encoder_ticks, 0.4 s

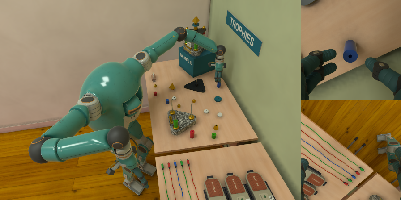R joints 113 99 -73 105 -70 101 42, 432 -382 307, 0 1 -100, -99 14 0, 126, tips 0 -75 146, 12 74 147, -12 74 147. L joints 107 98 -122 69 -57 57 75, 444 646 79, 8 1 -100, -8 100 0, 43, tips 0 31 145, 12 -30 146, -12 -30 146. Torso joints 427. Base. Camera 791 -642 1056, -47 58 -66, 83 54 -11
3333,3174,1223,3244,1257,3194,2530,126,0,-75,146,12,74,147,-12,74,147,3267,3163,656,2836,1396,2695,2905,43,0,31,145,12,-30,146,-12,-30,146,427,0,0,2048

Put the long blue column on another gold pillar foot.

3333,3174,1223,3244,1257,3193,2530,126,0,-75,146,12,74,147,-12,74,147,3260,3161,656,2840,1397,2678,2916,41,0,28,145,12,-28,146,-12,-28,146,427,0,0,2048
